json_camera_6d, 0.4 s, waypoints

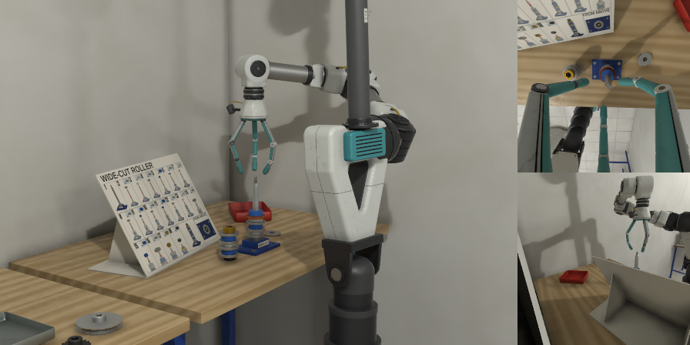R -15 -10 2150, 0 99 17, 89 -7 44, 65, tips 0 -39 199, 34 20 200, -34 19 200. Base. Camera 606, 0 -98 -17
{"arm": {"position": [-0.015, -0.010, 2.150], "rotation": [-0.446, -0.152, 0.882, 0.895, -0.070, 0.441], "gripper": 0.065, "thumb": [0.000, -0.039, 0.199], "index": [0.034, 0.020, 0.200], "middle": [-0.034, 0.019, 0.200]}, "base": [0.000, 0.000, 0.000]}

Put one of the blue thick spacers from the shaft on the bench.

{"arm": {"position": [-0.009, 0.113, 2.180], "rotation": [-0.446, -0.154, 0.882, 0.895, -0.080, 0.438], "gripper": 0.065, "thumb": [0.000, -0.038, 0.199], "index": [0.034, 0.020, 0.200], "middle": [-0.034, 0.020, 0.200]}, "base": [0.000, 0.000, 0.000]}
